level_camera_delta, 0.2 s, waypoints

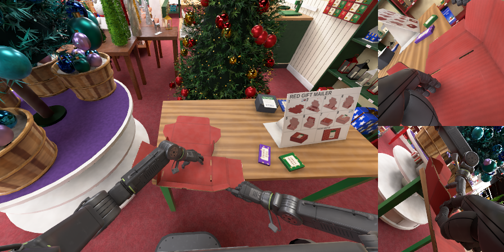R 210 664 193, -27 89 37, -84 -41 37, 0, tips 28 66 79, 24 92 103, 4 34 54, -9 32 49, -19 32 46. L 18 673 327, 3 100 2, -96 3 -26, 81, tips 12 9 102, 18 -89 104, 3 -90 105, -11 -90 102, -23 -88 86. Base. Head -3 49. Camera 686, 0 75 66, 100 0 0

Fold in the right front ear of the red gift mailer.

R486486522497505503500i500500499m500500500r500500501l501499501 L498509499499501501491t495496500i500500500m501509501r500500500l500500500 B500500500
